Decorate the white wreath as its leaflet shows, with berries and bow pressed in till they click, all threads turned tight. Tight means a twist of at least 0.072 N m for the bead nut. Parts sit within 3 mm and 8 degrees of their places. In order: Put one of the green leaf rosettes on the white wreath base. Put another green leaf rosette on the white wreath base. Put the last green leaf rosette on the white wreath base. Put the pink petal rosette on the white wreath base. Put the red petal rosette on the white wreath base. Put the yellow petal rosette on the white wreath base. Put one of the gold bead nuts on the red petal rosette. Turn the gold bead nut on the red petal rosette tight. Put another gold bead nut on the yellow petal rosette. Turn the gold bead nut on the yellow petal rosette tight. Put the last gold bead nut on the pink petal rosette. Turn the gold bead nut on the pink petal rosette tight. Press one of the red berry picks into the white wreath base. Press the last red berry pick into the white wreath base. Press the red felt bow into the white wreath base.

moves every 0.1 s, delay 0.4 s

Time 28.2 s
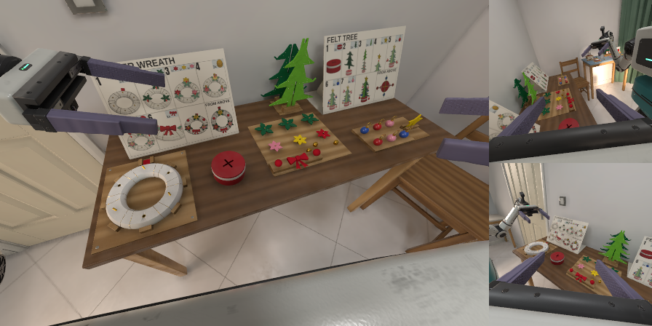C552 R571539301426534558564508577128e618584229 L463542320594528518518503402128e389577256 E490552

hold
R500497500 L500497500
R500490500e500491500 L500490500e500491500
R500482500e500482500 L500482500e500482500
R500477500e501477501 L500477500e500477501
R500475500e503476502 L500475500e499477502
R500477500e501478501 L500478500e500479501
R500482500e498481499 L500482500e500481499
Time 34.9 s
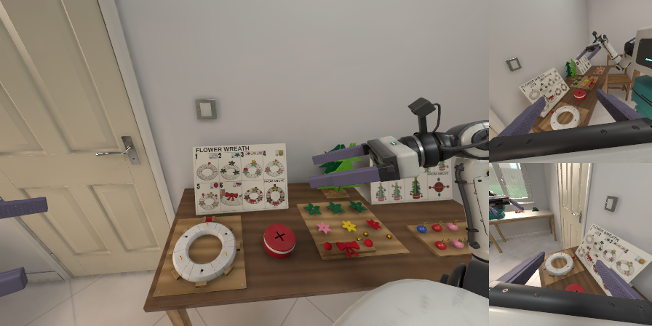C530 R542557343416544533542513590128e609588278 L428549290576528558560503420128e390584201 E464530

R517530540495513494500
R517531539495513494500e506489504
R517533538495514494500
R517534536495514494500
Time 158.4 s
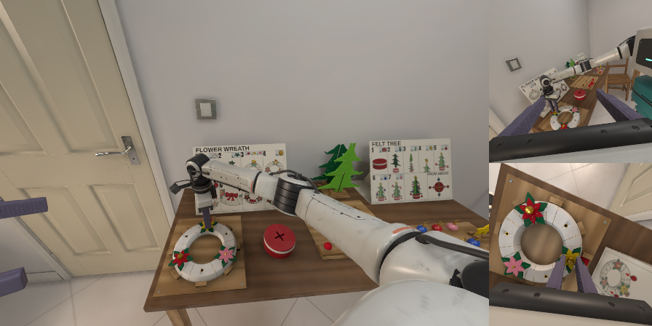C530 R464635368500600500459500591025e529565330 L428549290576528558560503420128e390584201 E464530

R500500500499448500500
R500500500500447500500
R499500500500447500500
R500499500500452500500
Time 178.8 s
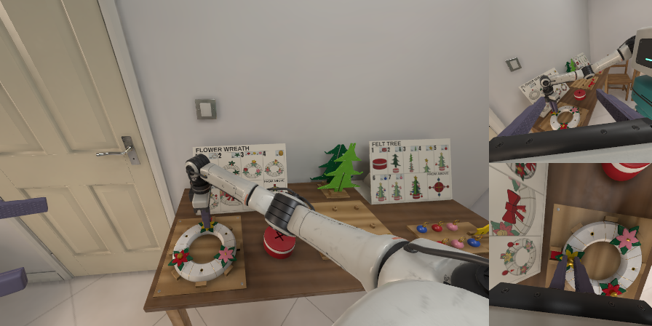C530 R464635368500600501508501400017e524575324 L428549290576528558560503420128e390584201 E464530

hold
hold
hold
hold
hold
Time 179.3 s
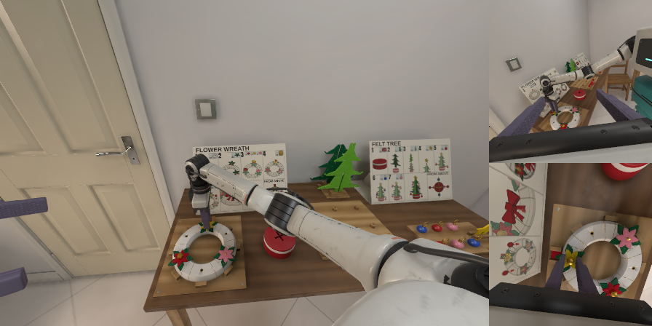C530 R463635368500600501508501400025e524575324 L428549290576528558560503420128e390584201 E464530

R501490500500499500503
R502479500500498500500
R510470499500495500500
R521469499500491500500
R536479499500489500500e539499512
R547493498499489500500e552500512
R553500497499489499500e557498509
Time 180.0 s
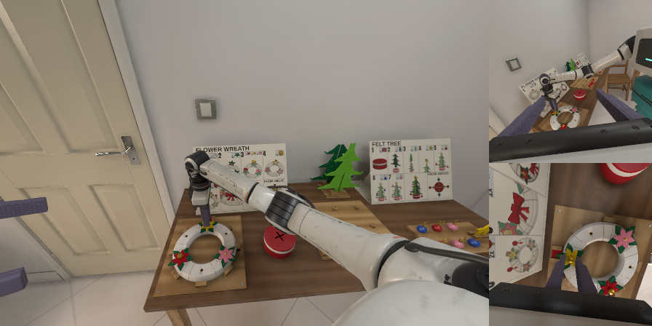C530 R464631368500600501509501400025e525574325 L428549290576528558560503420128e390584201 E464530

R553501497499490499500e558493505
R553501496499490500500e556492501
R553501497499490500500
R553501497499490499500
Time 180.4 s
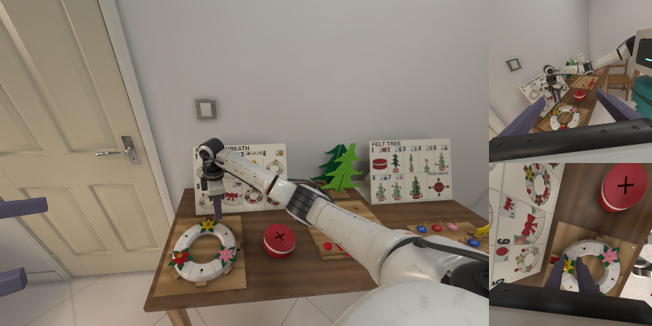C530 R481621367499600502526502403028e548572330 L428549290576528558560503420128e390584201 E464530

R553501497499490499500
R553501497499490500500
R553501498499490500500
R552500498499490499500
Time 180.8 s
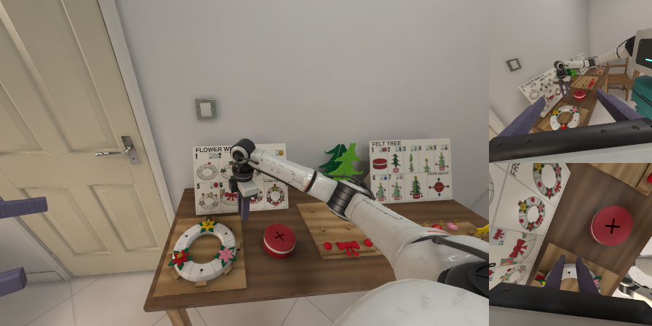C530 R504621366500600502541502409028e572569329 L428549290576528558560503420128e390584201 E464530

R552500497499490499500
R552500497499490500500
R552500497500490500500
R553500498500490500500
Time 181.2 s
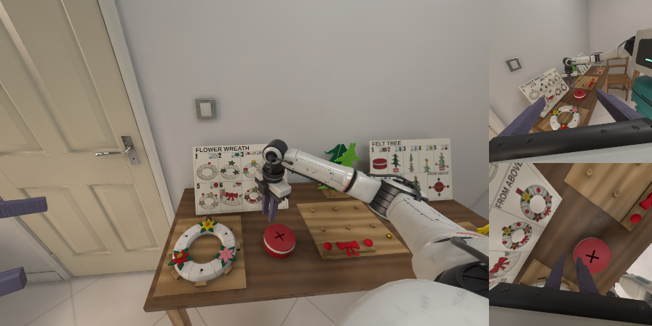C530 R528622364500600501554501416028e592562322 L428549290576528558560503420128e390584201 E464530

R552500498499490500500
R552500498499491500500
R552500497500490500500
R553500497500490500500
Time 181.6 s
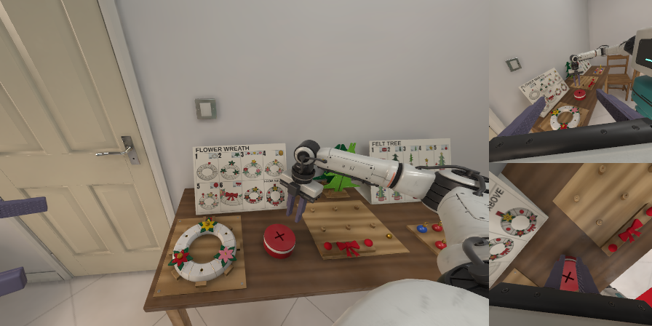C530 R548622363500600501566501424028e605552314 L428549290576528558560503420128e390584201 E464530

R553500497500490499500
R552500498500490499500
R552500498500490500500
R552500497500490500500
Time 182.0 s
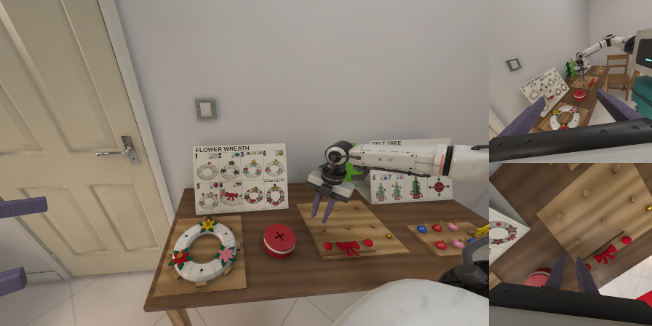C530 R571622362499600500576501435028e614532304 L428549290576528558560503420128e390584201 E464530

R552500497500490500500
R552500497500490499500
R552501497500489499500
R552501498500489500500
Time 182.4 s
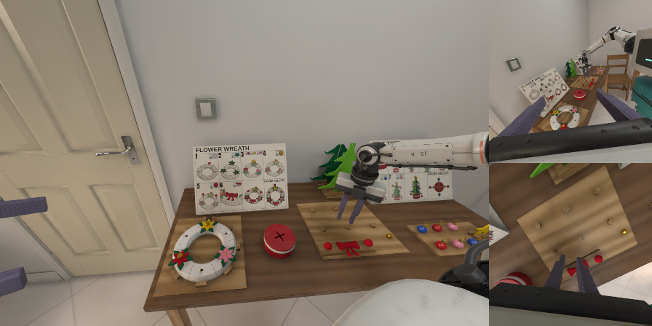C530 R594622361499600500585501448028e616521297 L428549290576528558560503420128e390584201 E464530

R551501498500490500500
R544508498500491499500
R533516498500493499500
R519524499500496499500
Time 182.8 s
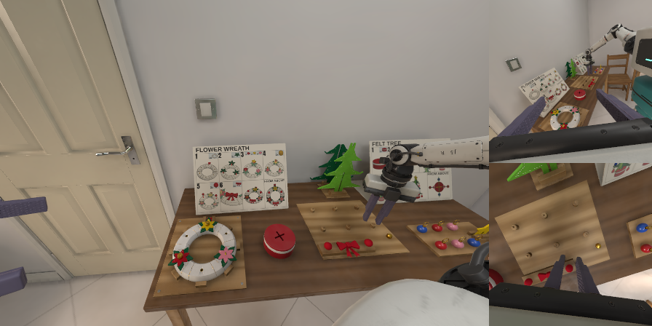C530 R617622359499600500592501461028e618519293 L428549290576528558560503420128e390584201 E464530

R508528500
R502524500
R500516500
R500508500
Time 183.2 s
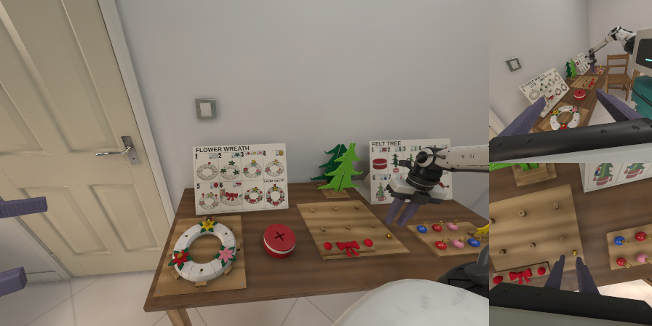C530 R637626358499600500597501474028e618524294 L428549290576528558560503420128e390584201 E464530

R500503500
hold
hold
hold
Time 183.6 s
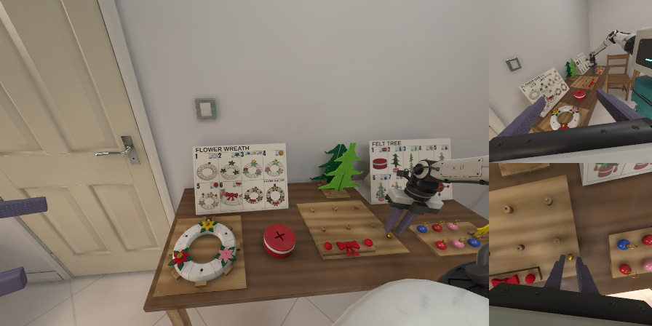C530 R639636358500600500597500475028e618529298 L428549290576528558560503420128e390584201 E464530

R500505500
R500509500
R500511500
R500511499
R500509500
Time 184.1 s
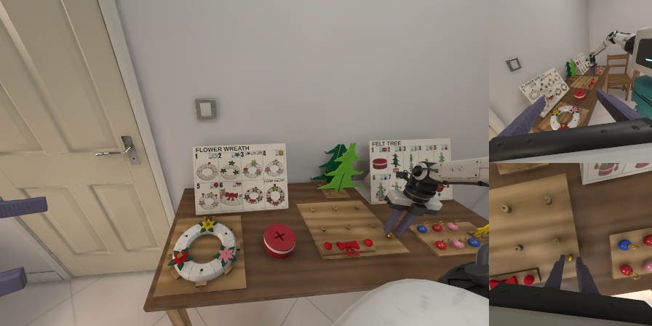C530 R639636358500600500597500475028e618529298 L428549290576528558560503420128e390584201 E464530

R500506500
hold
hold
hold
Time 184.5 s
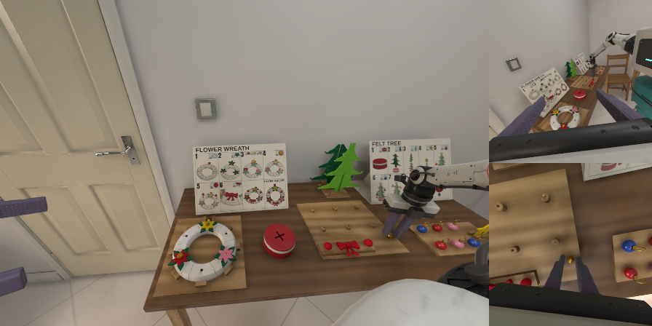C530 R639641358500600500597500475028e617532300 L428549290576528558560503420128e390584201 E464530

R500500500500500500482
hold
hold
hold
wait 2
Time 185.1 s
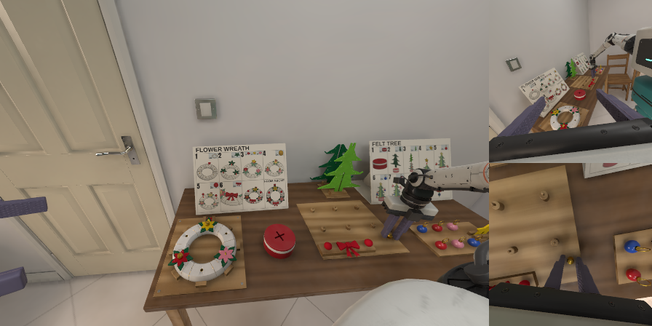C530 R639642358500600500597500475028e617532300 L428549290576528558560503420128e390584201 E464530

R500494500
R500484500
R500472500500495500504
R500462500500486500500
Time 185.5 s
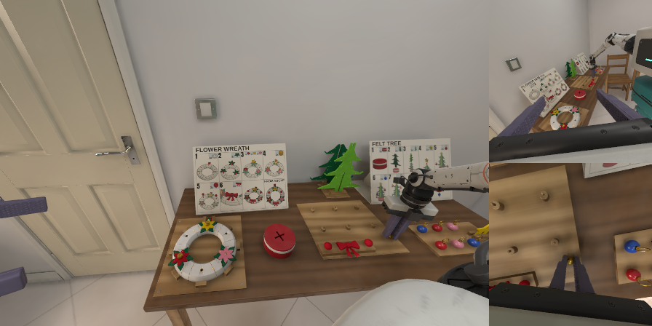C530 R639642358500600500597500475017e617532300 L428549290576528558560503420128e390584201 E464530

R491461499500475500500e506483484
R476468497499463500500
R462480495499456500500
R452492493499456501500
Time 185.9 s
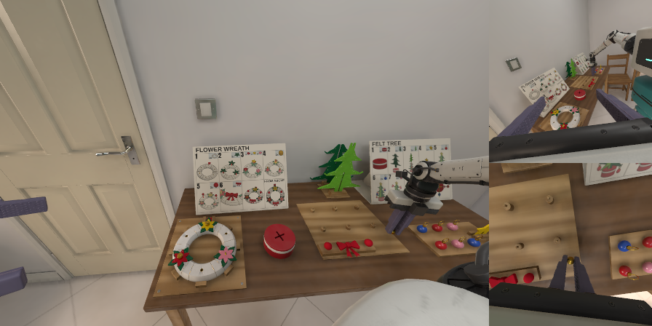C530 R638633358500600501598500481017e618528298 L428549290576528558560503420128e390584201 E464530

R448499492500459501500
R447501492500460501500
R446500493499459501500
R446500493499459501500
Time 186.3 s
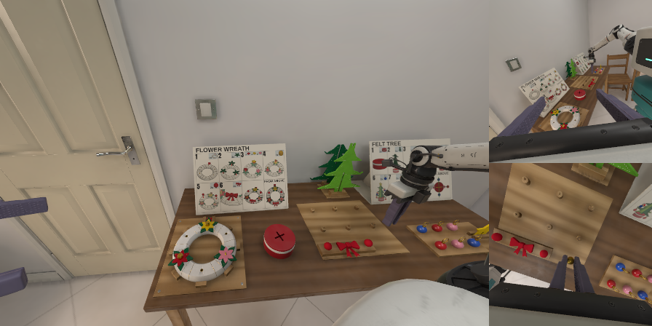C530 R623622356500600500589500545017e620519290 L428549290576528558560503420128e390584201 E464530

R447501493500460501500e500509506
R447501492500460501500
R447500493500459500500
R447501492499459500500
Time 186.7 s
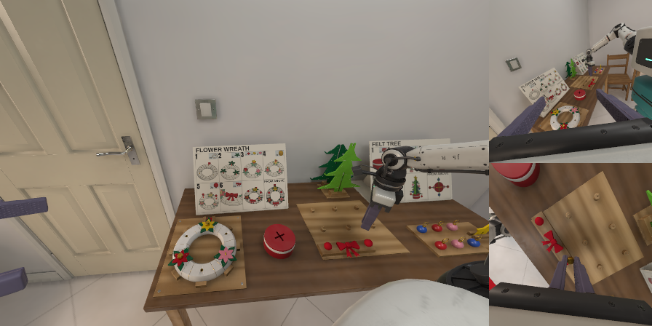C530 R602622353500600500552500586017e619518289 L428549290576528558560503420128e390584201 E464530

R447501492499460500500
R447500492500460501500
R447500493500460501500
R446500493500460500500
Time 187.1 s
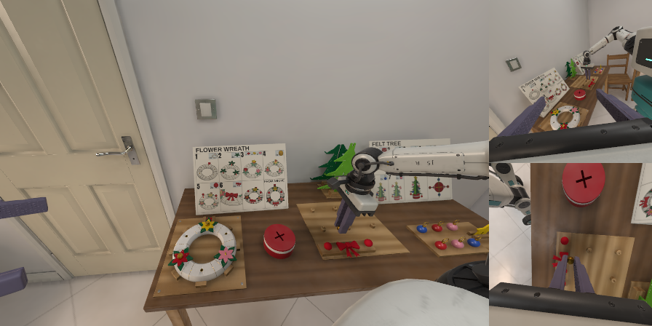C530 R579622350500600500491500600017e619523293 L428549290576528558560503420128e390584201 E464530

R446501493500460500500
R447501493500459500500
R447500492499459500500
R447500493500460500500e463536527
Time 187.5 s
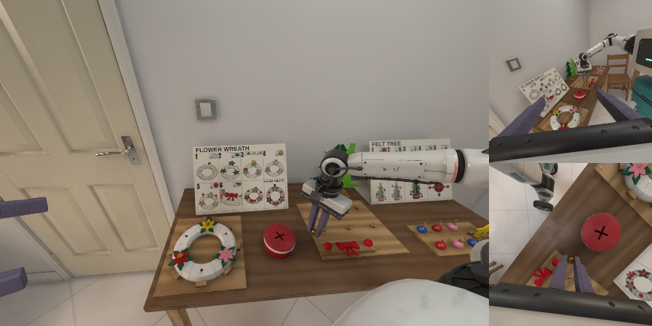C530 R552622346500600500429500570017e613538306 L428549290576528558560503420128e390584201 E464530

R447501493500460500500e458529526
R447500492500459501500
R447500492500459501500
R447500493501459500500
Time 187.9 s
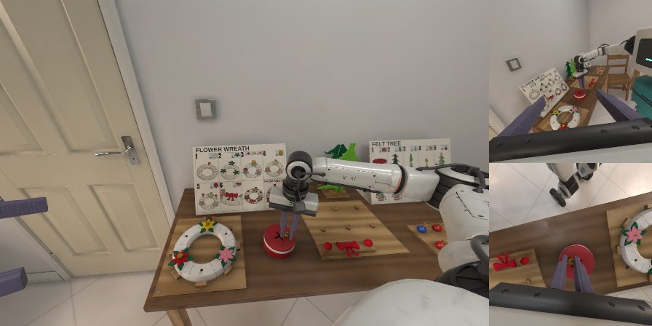C530 R529622343501600500401501515017e599556319 L428549290576528558560503420128e390584201 E464530

R447501493501459500500
R448501493500460501500
R455507494500465501500
R467516495500475501500
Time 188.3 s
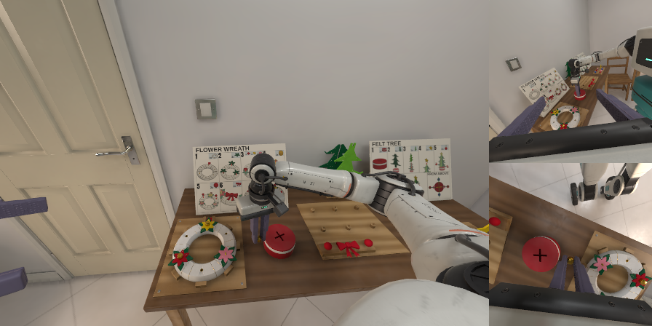C530 R508622340500600499408500460017e584564326 L428549290576528558560503420128e390584201 E464530

R481520497501486501500
R493518499
R499512500500499500500
R501506500
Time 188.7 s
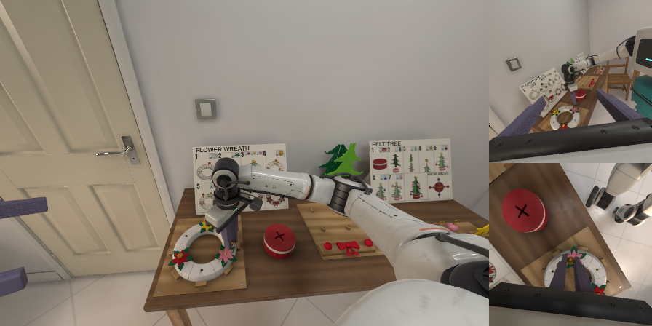C530 R487624338501600500444500417017e562568331 L428549290576528558560503420128e390584201 E464530

R500502500
hold
hold
hold
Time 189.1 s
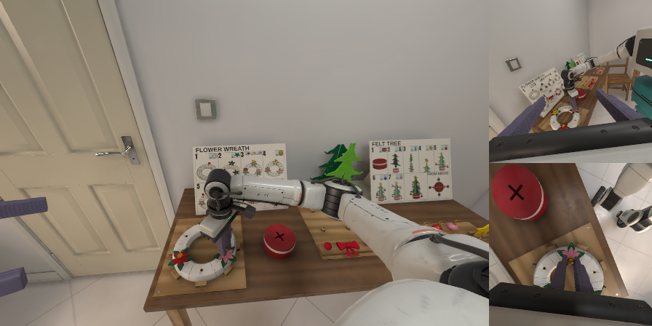C530 R484631337501600500451500413017e558571331 L428549290576528558560503420128e390584201 E464530

R501503500
R501505500500500501500
R500506500
R500506500
R500506499
R500504500
